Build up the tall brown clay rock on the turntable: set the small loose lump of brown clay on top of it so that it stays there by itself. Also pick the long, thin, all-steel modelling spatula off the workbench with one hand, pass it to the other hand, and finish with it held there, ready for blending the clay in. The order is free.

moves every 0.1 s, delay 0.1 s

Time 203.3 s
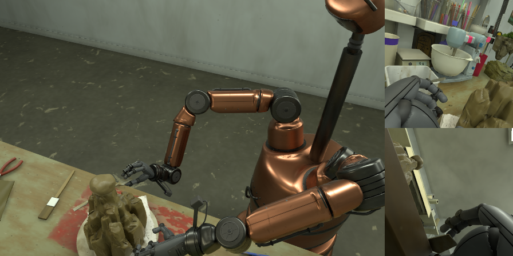C542 R444724435421495438504400503028t513518604i520559605m505559605r492534556e506698507 L473681356431542559565500576026t514487590i513434591m505463562r492466555e593643365

Rt500504500i500495500m500495500
Rt500504500i500495500m500495500
Rt500504500i500495500m500495500
Rt500504500i500494500m500495500
Rt500504500i500494500m500495500
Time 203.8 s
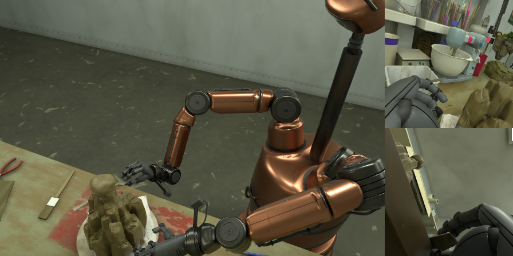C542 R444725434421495438504400503015t513524605i520551606m505552605r492534556e506698507 L473681356431542559565500576026t514487590i513434591m505463562r492466555e593643365

Rt500505500i500494500m500495500
Rt499505500i500494500m500495500
Rt499505500i500494500m500495500
Rt500505500i500499499m500495500
Rt500505500i499500499m500495500
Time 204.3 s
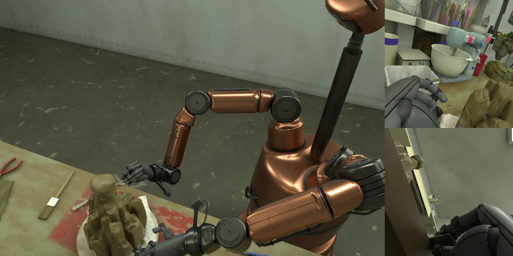C542 R444724435421495438504400503002t512530605i521545606m506545605r492534556e506698507 L473681356431542559565500576026t514487590i513434591m505463562r492466555e593643365

Rt500503500i499499499m500499500
Rt501512495i498490497m499495496r500500499
Rt503523489i496484494m499489493r500500497
Rt504530483i495481492m498485490
hold
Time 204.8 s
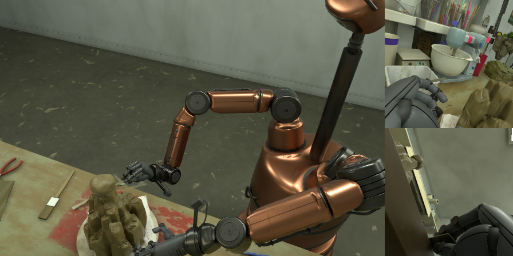C542 R444724435421495438504400503000t513533604i522543606m507544605r492534553e506698507 L473681356431542559565500576026t514487590i513434591m505463562r492466555e593643365

Ri493484492r500500498
Rt504528484i494483491r500500498
R500500500r500500498
R500498500499500501500 L502498500
R501495501498500503500i494483492r500500498 L504497500499499499500
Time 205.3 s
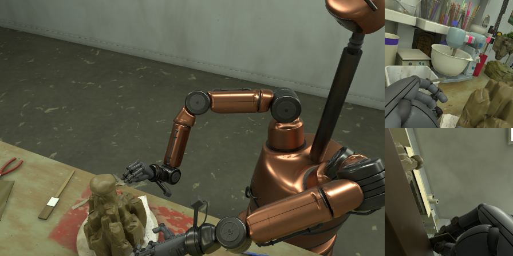C542 R444724434422494438504400504000t512534604i521543606m506544605r492534551e506698507 L473681356431542559565500576026t514487590i513434591m505463562r492466555e593643365

R502490502497500504500 L507497500
R502486502497500504500 L509496501499499498500
R502481501497500503500i495485492r500501498 L510495500498499498500
R501476501 L510494501498499498500
R500475500495500496500 L512495500498499497500
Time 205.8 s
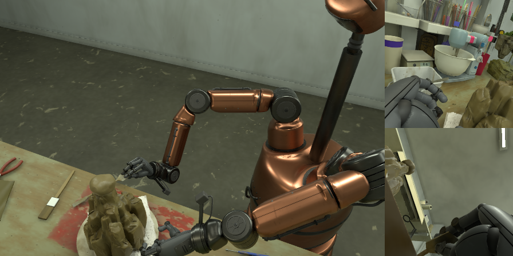C542 R445716435422487439510401508000t511534604i519542605m506544605r492535548e506694508 L477679356431546556563500578026t514487590i513434591m505463562r492466555e596638368

R500476499491500490500 L513493500498498497500
R499476500490500488500t506527485i496484492m498484490r500501499 L514493501498498497500
R498475500490500487500 L515493500498499497500
R497476499490501487500 L515493500498499497500
R497476498490500487500 L514493500498498497500
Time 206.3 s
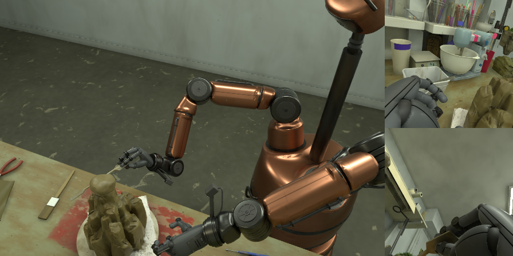C542 R444703435419494441489404526000t511534603i520542605m505544605r492536547e508685511 L485676355432552552561500579026t514487590i513434591m505463562r492466555e601631375

R497476498490500487500 L514493501497498497500
R496476499490500487500 L514493501497498497500
R495477498490500487500 L514494500498499497500
R494477498490500487500e503490505 L513494500498499498500
R494479497490500487500 L512494500498499498500
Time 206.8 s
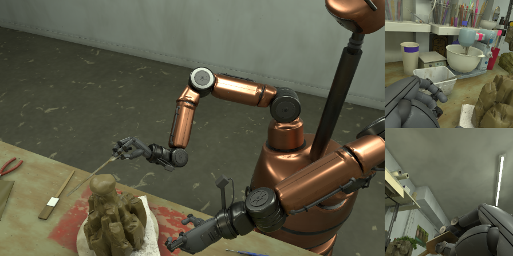C542 R441691433419503441466416543000t511534603i520542605m505544605r492536547e509678514 L492672355433557548558500581026t514487590i513434591m505463562r492466555e606626381

R494480498490500487500 L511494501498499497500
R495483497490500487500 L510495500
R495485498490500487500 L509496500499499498500
R496488498490500487500 L508497499
R497490499491500488500 L506497501499499499500
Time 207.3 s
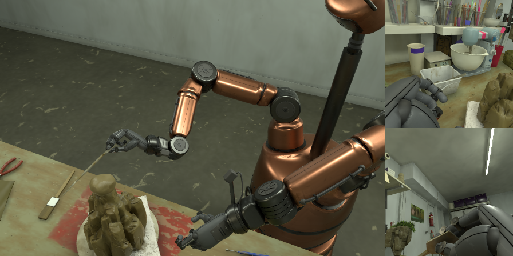C542 R438683432421512440448436557000t511534603i520542605m505544605r492536547e511673515 L497670355435561545557500582026t514487590i513434591m505463562r492466555e610624385

R498494499494500493500
L501499500
hold
hold
hold
hold
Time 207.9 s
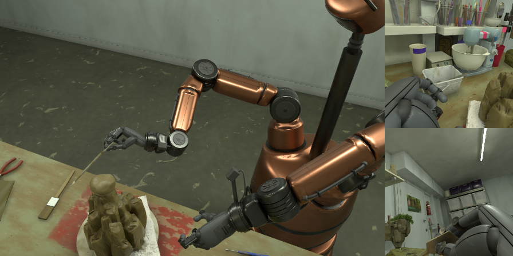C542 R437682432422514439444443560000t511534603i520542605m505544605r492536547e511672514 L498670355435561544556500583026t514487590i513434591m505463562r492466555e611623385

hold
Rt507527485
hold
hold
hold
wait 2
